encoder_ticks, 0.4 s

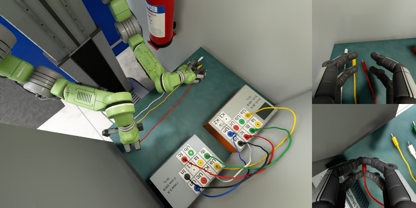R joints -21 -52 91 68 19 -120 -86, 428 -164 112, 26 -30 -92, -76 53 -38, 0, tips 18 -7 143, 18 2 141, -18 8 145, -18 -8 145. L joints -17 -31 46 76 -25 -112 -143, 423 324 56, 23 85 -47, 96 -26 0, 27, tips 19 22 146, 18 -21 147, -18 -21 147, -18 21 147. Torso joints 740. Base. Camera 542 -99 746, -24 19 -95, 76 65 -6
1811,1453,3078,2821,2267,680,1064,0,18,-7,143,18,2,141,-18,8,145,-18,-8,145,1854,1698,2566,2908,1759,772,420,27,19,22,146,18,-21,147,-18,-21,147,-18,21,147,740,0,0,2048

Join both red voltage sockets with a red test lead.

1810,1452,3078,2822,2266,681,1064,0,18,24,120,18,-37,107,-18,-39,102,-18,39,102,1871,1795,2531,2805,1795,716,518,15,19,17,146,18,-14,146,-18,-14,146,-18,14,146,740,0,0,2048
